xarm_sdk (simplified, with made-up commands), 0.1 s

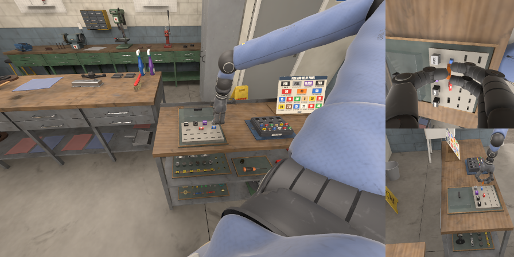R 576 -584 99, 15 -9 -98, -83 53 -18, 2, tips 0 -15 158, 15 10 160, -15 10 160. Base. Head -37 40. Camera 121 -60 612, 61 -46 -65, -61 -80 0
arm.set_servo_cartesian([576.2, -584.5, 99.0, -169.7, 0.5, -122.4])
arm.set_gripper_position(13)
arm.move_thumb(0.0, -14.6, 157.7)
arm.move_index(15.2, 10.3, 159.6)
arm.move_middle(-15.2, 10.2, 159.6)
base.move(0.0, 0.0, 0.0)
head.move(-37.3, 40.1)

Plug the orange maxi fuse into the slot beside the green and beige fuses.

arm.set_servo_cartesian([550.4, -628.7, 99.0, -171.3, 0.1, -122.4])
arm.set_gripper_position(0)
arm.move_thumb(0.0, 4.2, 145.4)
arm.move_index(15.2, -5.5, 150.2)
arm.move_middle(-15.2, -5.6, 150.3)
base.move(0.0, -0.1, 0.0)
head.move(-37.1, 40.1)
